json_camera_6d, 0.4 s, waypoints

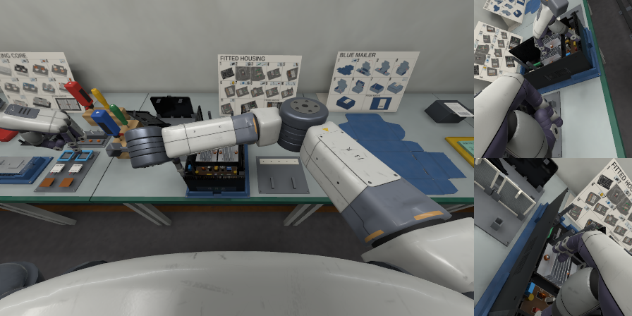R -169 0 536, 8 55 83, 2 -83 55, 94, tips 15 -10 124, 21 103 125, 5 95 126, -10 40 66, -21 39 60. L -429 -21 431, 1 58 82, -94 29 -20, 0, tips 21 -44 80, 17 -48 125, 6 -43 74, -10 -40 66, -22 -38 60. Base. Head 0 54. Camera 614, 0 -58 -81
{"right": {"position": [-0.169, 0.000, 0.536], "rotation": [-0.996, 0.032, 0.079, 0.016, -0.835, 0.551], "gripper": 0.094, "thumb": [0.015, -0.010, 0.124], "index": [0.021, 0.103, 0.125], "middle": [0.005, 0.095, 0.126], "ring": [-0.010, 0.040, 0.066], "little": [-0.021, 0.039, 0.060]}, "left": {"position": [-0.429, -0.021, 0.431], "rotation": [0.350, 0.763, -0.543, -0.937, 0.288, -0.198], "gripper": 0.000, "thumb": [0.021, -0.044, 0.080], "index": [0.017, -0.048, 0.125], "middle": [0.006, -0.043, 0.074], "ring": [-0.010, -0.040, 0.066], "little": [-0.022, -0.038, 0.060]}, "base": [0.000, 0.000, 0.000], "head": [0.001, 0.949]}

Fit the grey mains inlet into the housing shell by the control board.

{"right": {"position": [-0.163, -0.002, 0.538], "rotation": [-0.996, 0.044, 0.081, 0.007, -0.835, 0.551], "gripper": 0.086, "thumb": [0.015, 0.000, 0.124], "index": [0.023, 0.095, 0.125], "middle": [0.006, 0.091, 0.125], "ring": [-0.010, 0.040, 0.066], "little": [-0.021, 0.039, 0.060]}, "left": {"position": [-0.429, -0.021, 0.431], "rotation": [0.350, 0.763, -0.543, -0.937, 0.288, -0.198], "gripper": 0.000, "thumb": [0.021, -0.044, 0.080], "index": [0.017, -0.048, 0.125], "middle": [0.006, -0.044, 0.075], "ring": [-0.010, -0.040, 0.066], "little": [-0.022, -0.039, 0.061]}, "base": [0.000, 0.000, 0.000], "head": [0.001, 0.948]}
